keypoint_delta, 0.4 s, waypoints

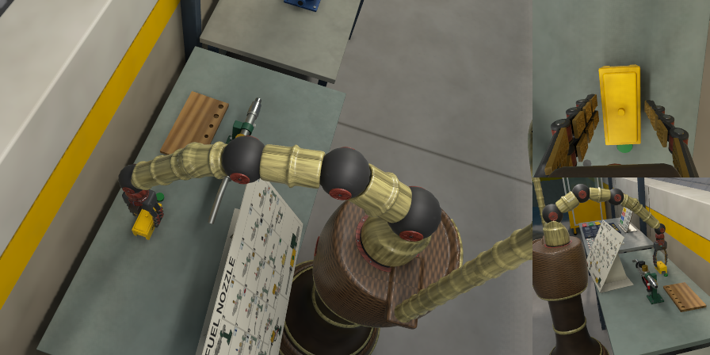R -264 1493 600, 0 100 0, -95 0 31, 70. Base. Camera 1556, 8 89 45, 100 -9 0

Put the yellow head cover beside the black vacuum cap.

R500511501481499503516499492 B500500500
